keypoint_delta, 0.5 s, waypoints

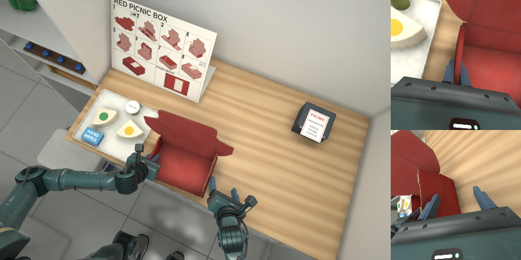R 93 862 111, -1 68 73, 83 42 -38, 79. L -155 937 233, 25 78 57, 91 1 -41, 10. Base. Camera 967, 0 94 34, 100 0 0

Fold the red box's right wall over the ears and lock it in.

R486487515506510498520499492 L498506499496498502505498499 B500500500
